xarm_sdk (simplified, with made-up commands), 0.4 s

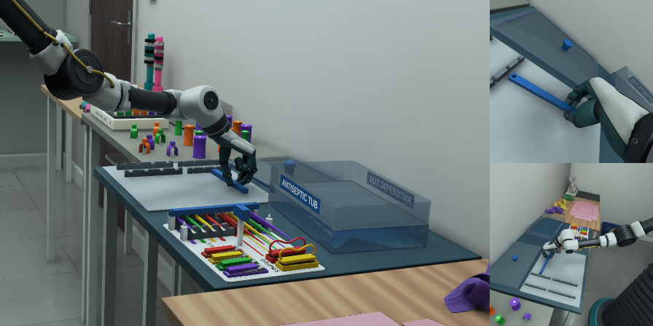R 551 -508 19, 0 1 -100, 79 -61 0, 10, tips 15 35 124, 23 60 126, 7 60 125, -10 40 63, -21 39 57. Base. Camera -1105 -1444 542, 85 47 -24, 50 -87 6
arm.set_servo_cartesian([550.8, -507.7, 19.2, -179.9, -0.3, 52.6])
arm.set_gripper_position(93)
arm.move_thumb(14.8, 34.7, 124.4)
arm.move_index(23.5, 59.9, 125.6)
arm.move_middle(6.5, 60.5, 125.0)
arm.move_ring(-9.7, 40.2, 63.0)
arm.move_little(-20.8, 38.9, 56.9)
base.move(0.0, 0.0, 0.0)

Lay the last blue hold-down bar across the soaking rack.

arm.set_servo_cartesian([495.3, -532.9, 45.2, -178.3, 0.6, 37.0])
arm.set_gripper_position(0)
arm.move_thumb(15.9, 42.2, 122.3)
arm.move_index(22.6, 54.6, 124.4)
arm.move_middle(5.7, 57.3, 124.0)
arm.move_ring(-9.6, 40.2, 58.2)
arm.move_little(-20.9, 40.0, 53.5)
base.move(0.0, 0.3, 0.0)
